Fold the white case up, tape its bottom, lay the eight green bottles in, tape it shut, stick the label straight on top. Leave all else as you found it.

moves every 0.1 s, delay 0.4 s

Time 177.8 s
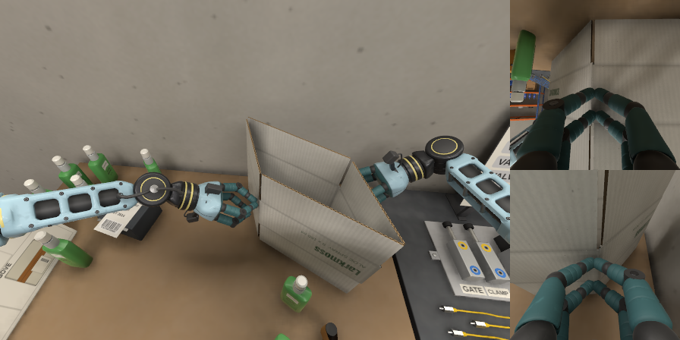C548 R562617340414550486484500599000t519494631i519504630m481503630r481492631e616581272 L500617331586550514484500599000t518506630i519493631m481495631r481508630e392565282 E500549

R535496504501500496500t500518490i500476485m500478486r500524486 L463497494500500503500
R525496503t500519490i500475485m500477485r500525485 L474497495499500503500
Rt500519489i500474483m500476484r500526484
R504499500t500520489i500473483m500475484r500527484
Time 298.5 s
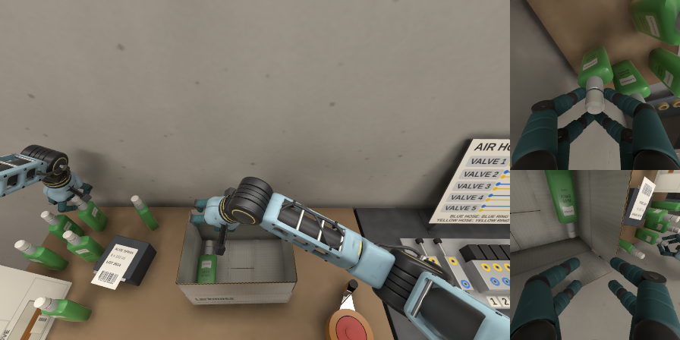C548 R474630330450582529414449498041t519472631i519528631m481528631r481472631e570603284 L362648357469594514459500409020t518518631i519482631m481494630r481506630e392559283 E500549

R543486496486512504500 L502475498
R542486496486512503500 L502462498500501499500t500480491e492480491
R541486496486512503500 L511446497501509496500i500532482e484474479
R542486496486512502500 L521434494502518493500
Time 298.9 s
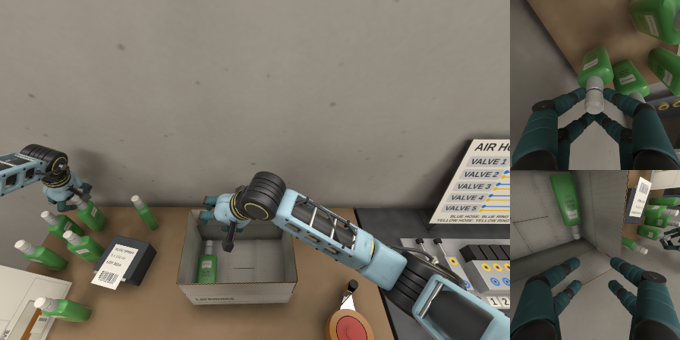C548 R483627330450583525417446511041t519472631i519528631m481528631r481472631e578603281 L362647357469594514459500409018t518516630i519482631m481495630r481505630e392558282 E500549

R543486496487512502500 L535430492503524491500
R543486496487512502500 L547433490503526491500
R543486496487512502500 L557440490502525491500
R543487497486512501500 L563447490501524491500
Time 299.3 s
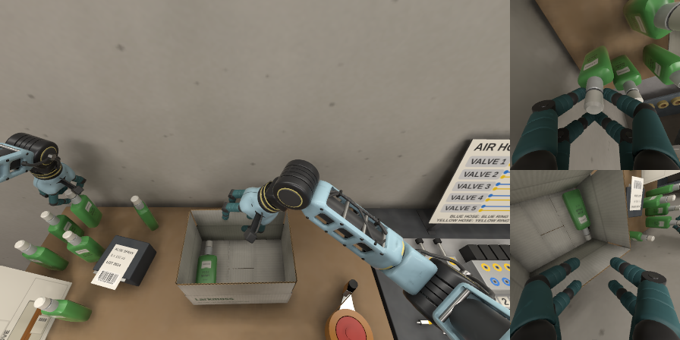C548 R497623329449584518422446532041t519472631i519528631m481528631r481472631e586603278 L364634357472594516454502411018t518516630i519482631m481495630r481505630e386550275 E500549

R542487497487512501500 L568453490499523491500
R542487497487512500500 L571458490499523491500
R542486497487512500500 L574463489498522491500
R542486496486511500500 L576467488498522491500
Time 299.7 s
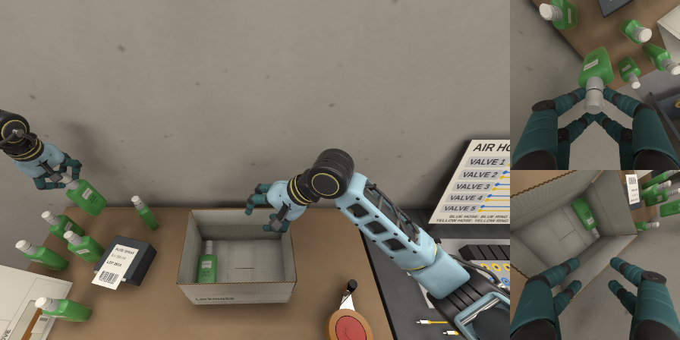C548 R510619328449585513428450548041t519472631i519528631m481528631r481472631e592602276 L377615355485596526433509426018t518516630i519482631m481495630r481505630e381547265 E500549

R542486496486511500500 L578471488498521491500e507487515
R543486496487512500500 L579474488498521491500
R543486497487512500500 L580477488497521491500
R543486496487512499500e525480494 L581480488496521492500
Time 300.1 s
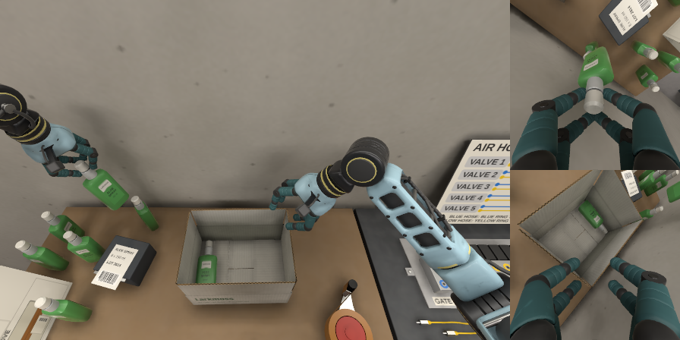C548 R525614327450586506438459567041t519472631i519528631m481528631r481472631e601598272 L404599351504596527416517449018t518516630i519482631m481495630r481505630e380544263 E500549

R542486496486512499500e527474495 L581483488496521492500
R542486497486513498500e530469494 L582486488496522492500
R542486497486513499500e524473493 L582490487495522492500
R542486496486513498500e523472493 L582493487494523492500
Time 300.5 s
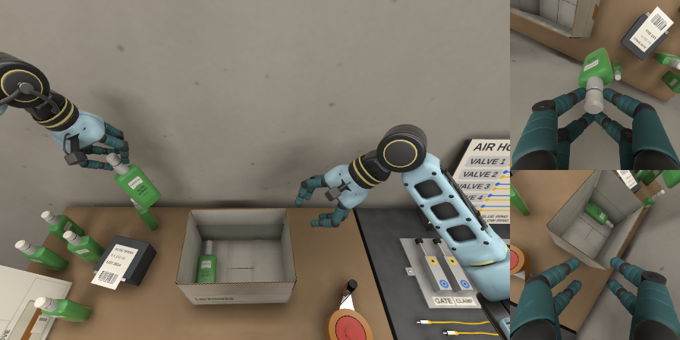C548 R540609326450586500448470580041t519472631i519528631m481528631r481472631e607594269 L430590348518596522408525470018t518516630i519482631m481495630r481505630e384540270 E500549

R541486496486513498500e521472493 L582498488493524492500
R539487496487512497500 L583501488493525492500
R527491497491509498500 L582508488492527492500
R514495498 L579515489491529491500
